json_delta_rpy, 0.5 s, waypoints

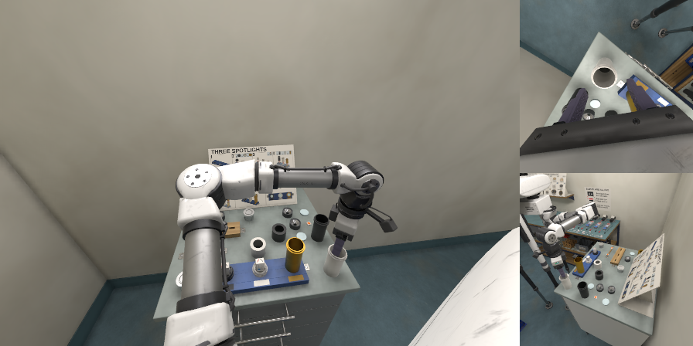R 429 -417 1046, 0 0 -100, -46 89 0, 71. Base. Camera 249 -44 1486, 75 -42 -51, -49 -87 0

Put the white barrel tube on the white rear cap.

{"arm": {"position": {"x": -1.9, "y": -6.3, "z": -54.5}, "rotation": {"roll": -0.2, "pitch": -0.4, "yaw": 3.3}}}
